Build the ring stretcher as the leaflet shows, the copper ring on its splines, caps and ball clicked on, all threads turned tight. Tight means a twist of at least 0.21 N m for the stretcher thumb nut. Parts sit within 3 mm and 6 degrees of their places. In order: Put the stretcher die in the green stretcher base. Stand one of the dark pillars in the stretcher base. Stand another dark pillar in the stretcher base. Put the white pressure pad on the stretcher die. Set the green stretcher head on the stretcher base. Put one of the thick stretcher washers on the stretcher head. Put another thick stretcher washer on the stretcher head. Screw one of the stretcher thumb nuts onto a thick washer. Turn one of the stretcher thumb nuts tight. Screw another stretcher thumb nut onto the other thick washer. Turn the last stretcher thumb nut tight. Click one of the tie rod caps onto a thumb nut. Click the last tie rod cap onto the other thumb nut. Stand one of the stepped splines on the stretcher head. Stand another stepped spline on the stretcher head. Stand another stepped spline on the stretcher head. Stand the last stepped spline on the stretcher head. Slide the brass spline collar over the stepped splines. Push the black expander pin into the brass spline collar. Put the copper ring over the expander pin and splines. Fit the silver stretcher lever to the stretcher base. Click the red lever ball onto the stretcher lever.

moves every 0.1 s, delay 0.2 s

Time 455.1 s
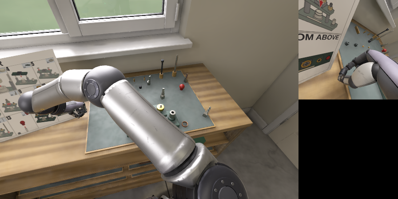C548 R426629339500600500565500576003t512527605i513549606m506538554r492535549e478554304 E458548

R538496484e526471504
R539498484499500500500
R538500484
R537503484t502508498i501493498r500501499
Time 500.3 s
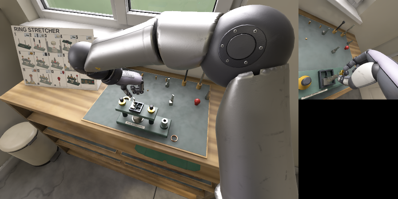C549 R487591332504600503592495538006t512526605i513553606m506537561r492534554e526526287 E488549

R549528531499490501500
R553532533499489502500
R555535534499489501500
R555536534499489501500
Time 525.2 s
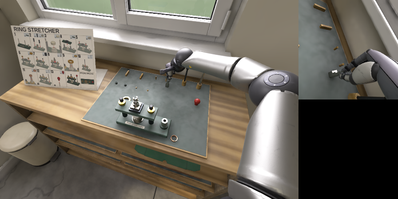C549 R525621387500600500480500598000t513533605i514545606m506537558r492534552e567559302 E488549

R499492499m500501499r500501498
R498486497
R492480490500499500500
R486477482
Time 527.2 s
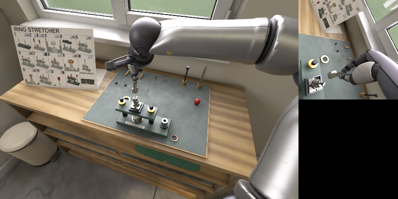C549 R486581339500600496468504595000t513533605i514545606m506537556r492535549e563533287 E488549

R498528498
R499530499
R499521499
R499512499
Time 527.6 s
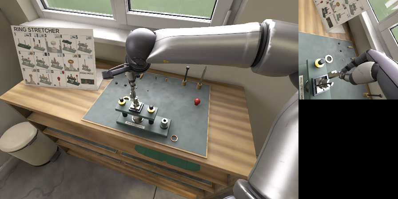C549 R485587337500600495467504594000t513533605i514545606m506537556r492535549e562533288 E488549

hold
hold
hold
hold
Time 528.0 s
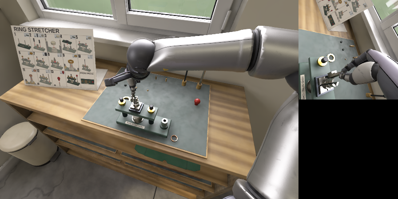C549 R485592337500600495467504594000t513533605i514545606m506537556r492535549e562534289 E488549

R500499498500501500500
R500499498499502499500
R501499497499503499500
R501499497498503499500
R501501497499503499500
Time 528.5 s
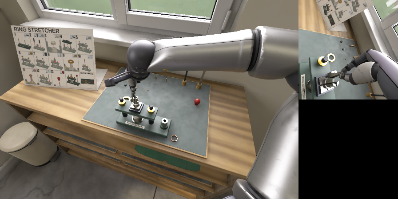C549 R485592337500600495468505595000t513533605i514545606m506537556r492535549e562534289 E488549

R500503498499503499500t502507498
R500503498
hold
hold
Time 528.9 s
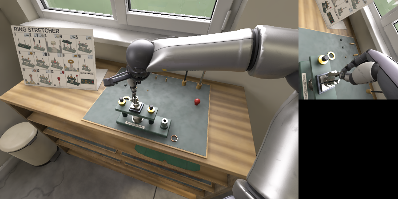C549 R485592336501600494471506596000t513533605i514545606m506537556r492535549e561533289 E488549

hold
R499499499500499499500
hold
R499499499500498499500
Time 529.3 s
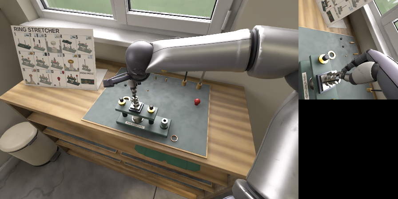C549 R485593336501600493472507596000t513533605i514545606m506537556r492535549e561533289 E488549

R499500499500497499500
R499502499
R499504499
R499505499
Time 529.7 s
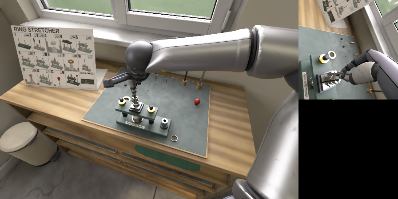C549 R485593336502600493471507595000t513533605i514545606m506537556r492535549e561533289 E488549

R499505499
hold
R499502499
hold
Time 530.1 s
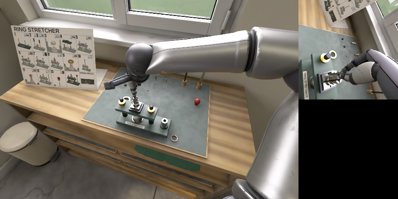C549 R485594336503600493469507595000t513533605i514545606m506537556r492535549e561534289 E488549

hold
hold
R500501500499500500500t501506498i500495498
R500503500499501501500t500502499i500498499
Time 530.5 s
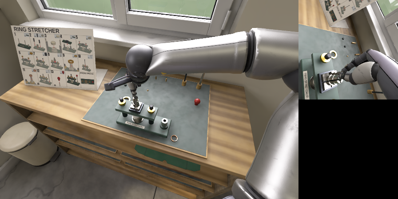C549 R485595336503600493469507595000t513533605i514545606m506537556r492535549e561534289 E488549

Rt500499500i500501500
R500502499t500497500i500502500
R499501499500500500500t500496500i500503500
R499499499t500496500i500504500
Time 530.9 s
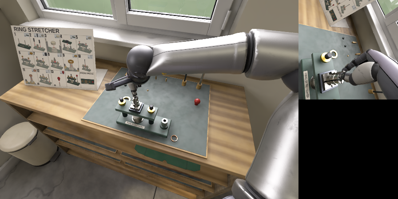C549 R486596336502600492470508595000t513532605i514547606m506537556r492535549e561534290 E488549

R499494499t500495500i499505500m500499503r500499503
R499487499t500497500r500499504
R499479499m500499503r500499505
R499475499m500499503
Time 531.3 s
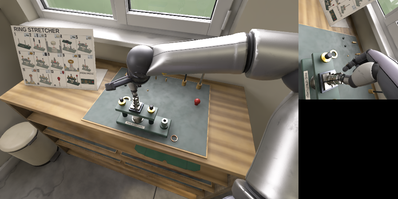C549 R486595336502600492470508595004t513527605i513551606m506537558r492534551e561534290 E488549

R499479499m500500502r500500502
Rm500500502
hold
Rm499500501
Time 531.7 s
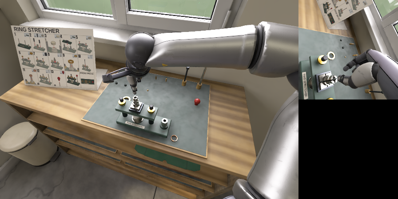C549 R485589336502600492470508595006t513526605i513552606m506536561r492534555e561533288 E488549

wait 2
Rt500499500i500502500m500500501
Rt500492501i500511501m500501510
Rt500479502i501523502m499510528
Rt500469500i504529500m498535540
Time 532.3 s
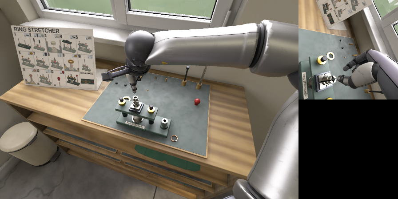C549 R485588336502600492470508595006t513526605i513553606m505536562r492534555e561533288 E488549

Rt500471497i504525497m499546533
Ri506515496m501543515
Rm502525502
Rm502511499
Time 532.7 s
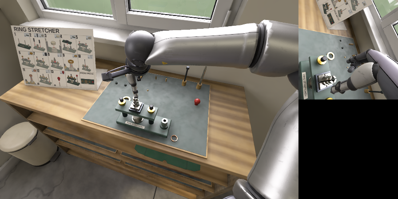C549 R485588336502600492470508595062t513498606i516582606m503564603r492534555e561533288 E488549

hold
hold
R497499503500506500500t500504501i501500500m500498500
R495500508501512500500t500514501i500492500m500490500
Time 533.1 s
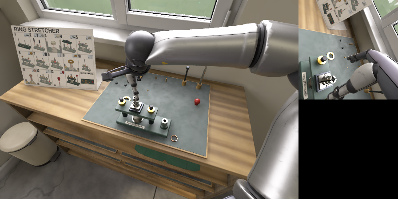C549 R485588336502600492470508595081t512490603i519586605m505589605r492534555e561533288 E488549

R491502514501521500500t500515501i500490500m500488500
R488506518502527500500m500488500
R486510522502533500500t500504500i500499499m500495500
R485514525503537499500m500499500
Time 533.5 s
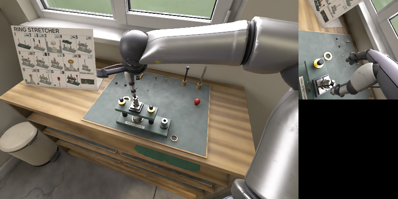C549 R484588339501600493483507598062t513503605i520577606m505579605r492534555e558532289 E488549

R484517526503539499500t500506500i500498500m500498500
R484520526503539499500t500501500i500497500
R483523526503539499500t500503500i500498500
R484526526503538499500t500498500i500498500
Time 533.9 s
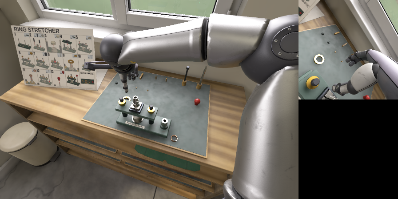C549 R480593347499600494523506597056t512507605i520575605m505575605r492534555e543530291 E488549

R484530525503537498500m500499500
R485535524503536498500
R486541522503533498500
R487547519502530499500
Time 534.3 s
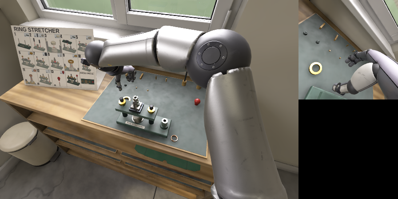C549 R475601355499600497560503580054t512506605i520573605m505574605r492534555e525536296 E488549

R490551514502523499500
R493553509501516499500
R496547504
R498537501
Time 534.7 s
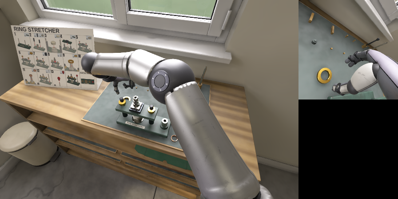C549 R471616362500600499582501557054t512506605i520573605m505573605r492534555e510551301 E488549

R499523500
hold
R500504499
hold
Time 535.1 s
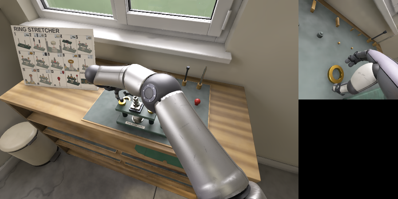C549 R471628362500600500585500553054t512506605i520573605m505573605r492534555e506561302 E488549

hold
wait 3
R500505500
R501510500
R501515500
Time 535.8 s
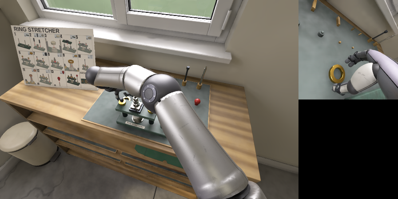C549 R471628362500600500585500553054t512506605i520573605m505573605r492534555e506562302 E488549

R501515500
R501511499
R500506499
hold
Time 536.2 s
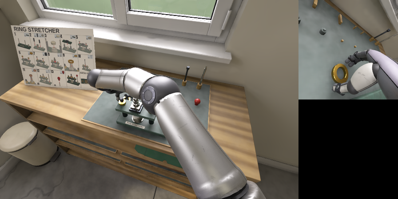C549 R471632363500600500585500553054t512506605i520573605m505573605r492534555e505564303 E488549

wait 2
R500500499t500504500i500495500m500495500
hold
R500499499
Rt500504500i500495500m500495500
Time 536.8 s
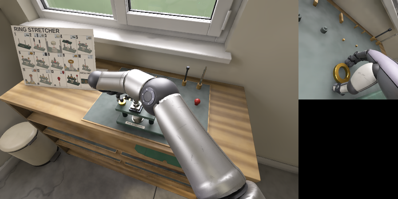C549 R471633363500600500585500553052t513507605i520570605m505572605r492534555e505565303 E488549

Rt500504500i500495500m500495500
Rt500504500m500495500
Rt500504500i500495500m500495500
Rt500504500i501500500m500495500
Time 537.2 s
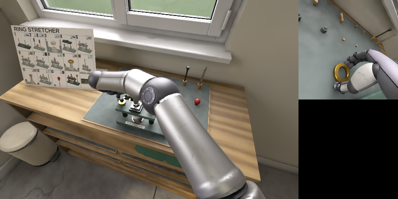C549 R471633363500600500585500553043t513510605i520566605m505566605r492534555e505565303 E488549

Rt500499500m500495500
Rt500504499i500498499m500499499
R499499499t501509499i499494499m500496499r500500499
Rt501516498i499492499m500494498r500500497
hold
R500496499t501515498i499492499m500493498
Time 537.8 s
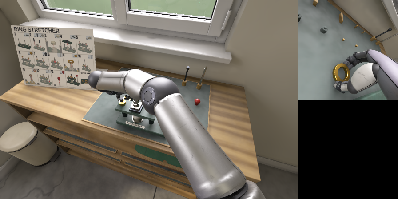C549 R471633363500600500585500553039t513512604i520564605m505563605r492534555e505565303 E488549

R500487499m500492498r500500498
R500476499r500500498e501485496
R501459497r500500498e504474494
R503446494500498500500e509464492
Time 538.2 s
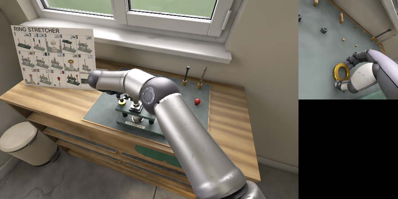C549 R471632363500600500585500553037t513513605i520563605m506562605r492534552e506564303 E488549

R506436488500496500500r500500498
R510432481500494500500
R515434473500492500500
R519438465500489500500m499493498r500501499
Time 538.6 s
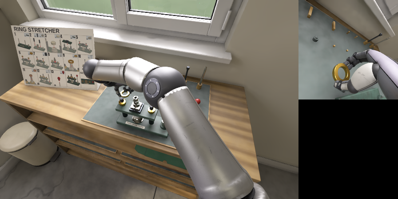C549 R472618361500600500584500554037t513513605i520563605m506562605r492534550e508554301 E488549

R523446457500486500500
R525454451500484500500
R526465450500484500500
R525475451500485500500t500515497r500501499
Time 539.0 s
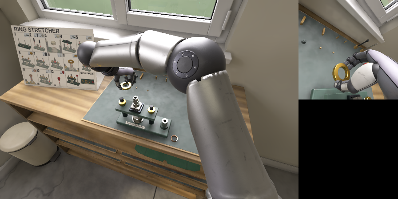C549 R477599352500600500578500563037t513513605i520563605m505562605r492535548e519537295 E488549

R521486459499487500500
R516494468499490500500e528485482
R510504481
R505510490
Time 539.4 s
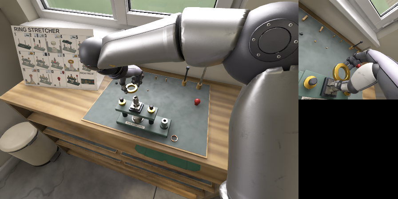C549 R484589338499600501566500575037t512513604i520563605m505562605r492536547e534525286 E488549

R502511496
hold
hold
hold
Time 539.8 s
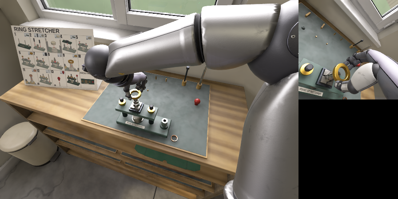C549 R487592333500600500562500578037t512513604i520563605m505562605r492536547e538523284 E488549

hold
R499500499501499500500
R500503499502499501500
R500509499
R500515499502500501500
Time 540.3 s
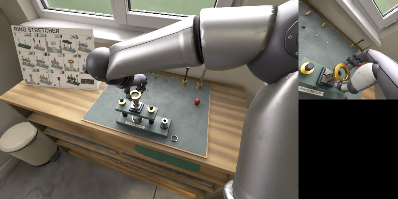C549 R487592333500600500562500578037t512513604i520563605m505562605r492536547e538523284 E488549

R499520499
R499521499
R499519499
R500515499
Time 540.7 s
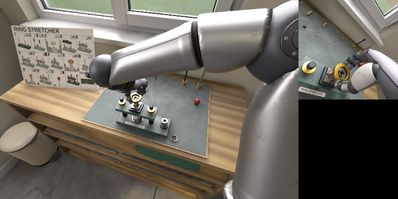C549 R487596333498600502562499579037t512513604i520563605m505562605r492536547e538524285 E488549

hold
hold
hold
R499500499
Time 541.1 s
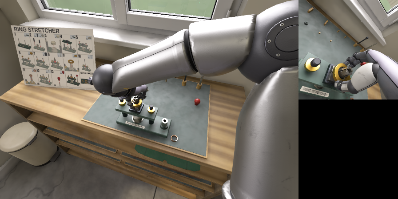C549 R487602333499600502562499579037t512513604i520563605m505562605r492536547e537525287 E488549

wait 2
R499503500t500508499i500496499m500497499
R499506499t500501500i500499500m500499500
R500507499t500499500i500502500m500501500
R500506499t500497500i500503500m500503500
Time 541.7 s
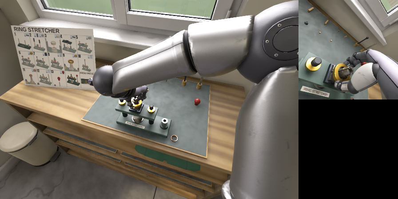C549 R487602333498600502562499579038t512513604i520563605m505562605r492536547e537525287 E488549

Rt500497500i500504500m500504500
R500499500t500493500i500507500m500509500r500499502
R500489500t501496500r500499504
R500479501r500499504
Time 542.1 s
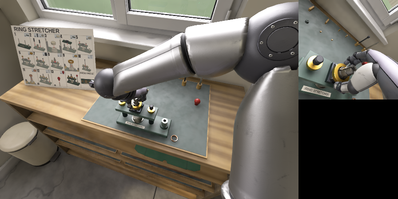C549 R487604333498600502562499579043t512510604i520566605m505565605r492536547e536526288 E488549

R503468504500501501500i500502500r500499505
R508462508r500499504
R515461515499503500500r500499504
R522465521499504500500r500500502
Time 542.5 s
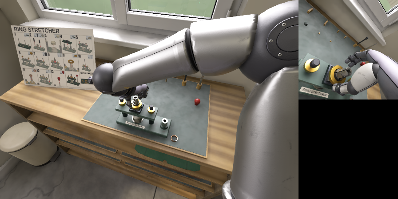C549 R488599333498600502562499579054t513506604i520572605m505572605r492534552e538525286 E488549

R531472530499506499500
R538479538500507499500
R544488544500507499500
R548495547500508499500
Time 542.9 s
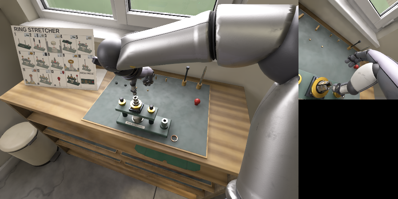C549 R494588339498600501565500576054t513506604i520573605m505573605r492534555e543524285 E488549

R550502549500508499500
R550506550500509499500
R550511550500509499500
R550514549500509499500
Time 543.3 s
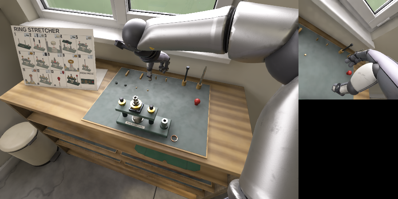C549 R508585353499600501571500571054t513506604i520573605m505573605r492534555e549527287 E488549

R549517548500508499500
R549519548500508500500
R548521547500508500500
R547522546501508499500
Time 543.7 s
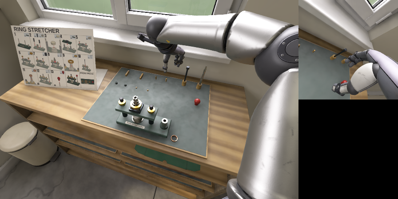C549 R524590369499600500577500563054t513506604i520573605m505573605r492534555e551534293 E488549

R542522541501507499500
R536520535501506499500
R526517526
R517514517500503499500
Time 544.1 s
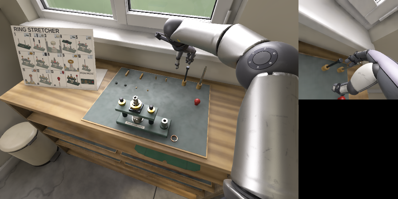C549 R539597384499600500583501556054t513506604i520573605m505573605r492534555e551544301 E488549

R509509509
R504504504
hold
R500499500501500500500
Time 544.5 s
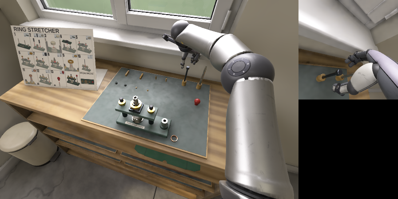C549 R546602391500600499585500553054t513506604i520573605m505573605r492534555e548551305 E488549

hold
hold
R500502498t500505500i500496500m501496500
R501506498i500495500m501495500
R501509498t500505500i500495500m500495500
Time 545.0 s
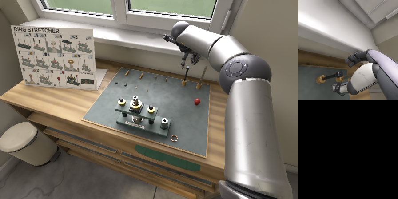C549 R547602391500600500585500553054t513506604i520573605m505573605r492534555e548552305 E488549

R501509498t500505500i500495500m500495500
R500508499i500495500m500495500
R499507499t500504500i500495500m500495500
R499505499t500504500i500495500m500495500
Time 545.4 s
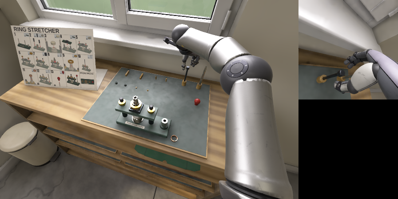C549 R547605391500600500585500553042t513512604i520566605m505566605r492534555e549552305 E488549

R499504499t500504500i500495500m500495500
Rt500504500i500495500m500495500
Rt500504500i500495500m500495500
Rt500504500i500495500m500495500
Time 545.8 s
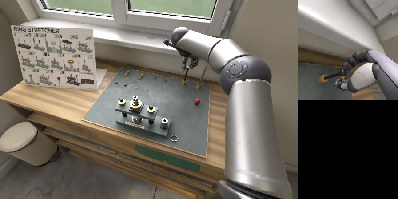C549 R547607391500600500585500553031t513516604i520560605m505560605r492534555e549553306 E488549

Rt499504500i500495500m500495500
Rt499504500i500495500m500495500
Rt500505500i500494500m500495500
Rt500505500i500494500m500495500
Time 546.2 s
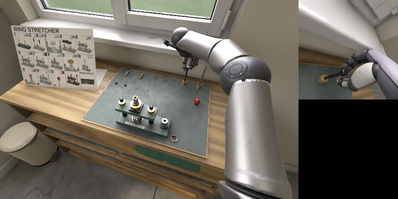C549 R547607391500600500585500553021t513521605i520554605m505554605r492534555e549553306 E488549

Rt500505500i500494500m500495500
Rt500505500i500494500m500495500
Rt500500499i500499500m500494500
Rt500504499i499497499m500499499
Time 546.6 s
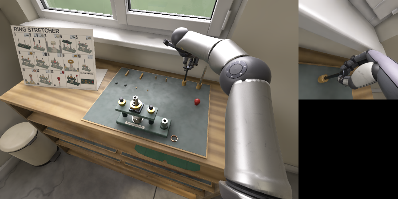C549 R547607391500600500585500553011t513525605i520548606m505548606r492534555e549553306 E488549

Rt501509498i499496498m500498498r500500499
Rt501512497i499495498m500498498r500500497
R499497498t501509498i499496499
R499488498i499496498
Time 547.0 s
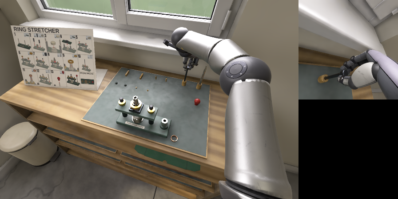C549 R547607391500600500585500553009t512526605i520547606m506547605r492534555e549553306 E488549

R499477499i499495498r500500498
R499468499r500500498
R499464498m499496498r500500498
R497469496r500500498
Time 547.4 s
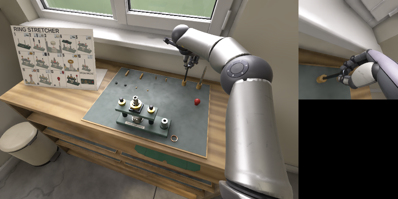C549 R547604391500600500585500553008t513526605i520547606m506547605r492534552e549552305 E488549

R494476493500499500500t501509497r500500498
R486480485500498500500t501510497i498495498
R477481477500496500500i498494498m500496498r500501498
R468479468500495500500m500495498e507469480
